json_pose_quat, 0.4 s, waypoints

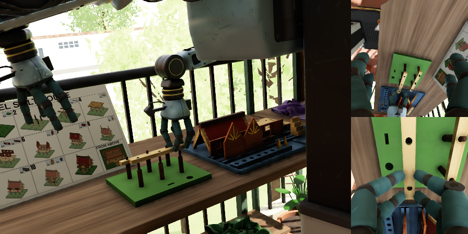R 394 -59 101, 0 1 -100, 98 -19 0, 10, tips 18 -13 130, 19 13 130, -19 13 130, -19 -13 130. L 423 277 258, 2 -21 -98, 100 7 0, 112, tips 19 66 131, 19 -66 131, -19 -66 131, -19 66 131. Base. Camera -298 556 398, 73 -65 -23, -68 -73 -11
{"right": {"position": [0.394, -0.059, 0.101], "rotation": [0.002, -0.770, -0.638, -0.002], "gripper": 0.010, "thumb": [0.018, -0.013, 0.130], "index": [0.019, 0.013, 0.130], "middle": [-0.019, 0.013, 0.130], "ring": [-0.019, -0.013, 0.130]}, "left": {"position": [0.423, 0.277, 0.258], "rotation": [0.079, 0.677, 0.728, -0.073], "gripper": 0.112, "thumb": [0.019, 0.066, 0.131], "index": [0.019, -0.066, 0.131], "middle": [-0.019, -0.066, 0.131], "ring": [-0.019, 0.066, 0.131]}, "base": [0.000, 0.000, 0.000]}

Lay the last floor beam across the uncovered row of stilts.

{"right": {"position": [0.394, -0.059, 0.090], "rotation": [0.001, -0.770, -0.638, -0.002], "gripper": 0.000, "thumb": [0.018, 0.001, 0.124], "index": [0.019, -0.009, 0.119], "middle": [-0.019, -0.008, 0.120], "ring": [-0.019, 0.007, 0.120]}, "left": {"position": [0.423, 0.278, 0.258], "rotation": [0.080, 0.677, 0.729, -0.072], "gripper": 0.111}}
